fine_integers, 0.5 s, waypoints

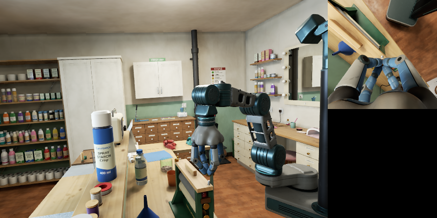R 215 518 278, 0 0 -100, -88 48 0, 6, tips 0 -12 156, 13 0 156, 0 13 156, -14 0 157. Base. Camera -165 1047 564, 74 -66 -10, -67 -74 -6
21492,51849,27767,16053,-26990,-2,602,0,-1219,15593,1342,0,15637,0,1283,15638,-1363,0,15660,0,0,0

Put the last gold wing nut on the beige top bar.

21645,51792,27043,15926,-27143,13,0,-100,373,14627,-56,400,14833,-300,-1110,14142,437,400,14660,-1,0,-1
